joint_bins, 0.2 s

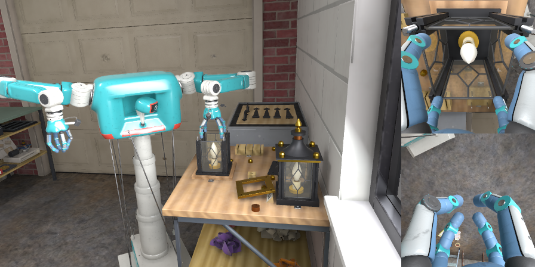R joints 70 100 -66 132 -78 81 -64, 317 -377 226, 0 0 -100, 40 -92 0, 22, tips 0 -18 123, 18 0 124, 0 18 124, -17 0 123. L joints 65 74 -57 127 -87 91 -10, 360 281 197, 0 0 -100, 22 -98 0, 115, tips 0 64 123, 65 0 123, 0 -65 123, -65 0 123. Torso joints 525. Base. Camera 1685 -244 645, -90 32 -30, 35 94 -6

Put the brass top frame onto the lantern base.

128 128 128 128 128 128 128 45 128 128 128 128 128 128 128 128 128 128 128 128 128 128 128 128 128 128 128 186 128 122 128 121 128 128 128 135 128 135 128 128 128 128 128 128
